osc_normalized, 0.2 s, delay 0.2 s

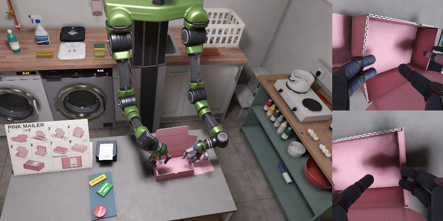R 577 -87 86, 2 9 -100, -11 -99 -9, 41, tips 0 -31 146, 12 28 143, -12 25 145. L 582 81 85, -2 -62 -79, -4 -79 62, 36, tips 0 26 145, 12 -28 147, -12 -25 146. Base. Camera 1364 -409 1354, -66 27 -70, 28 95 9

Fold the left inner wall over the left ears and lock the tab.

[0.005, -0.002, 0.043, 0.000, 0.000, 0.000, 0.21, 0.000, 0.000, 0.000, 0.000, 0.000, 0.000, 0.000, 0.007, -0.001, 0.003, 0.001, -0.002, 0.000, 0.000, 0.000, 0.41, 0.000, 0.000, 0.000, 0.000, 0.000, 0.000, 0.000, 0.000, 0.000, 0.000, 0.000, 0.001]
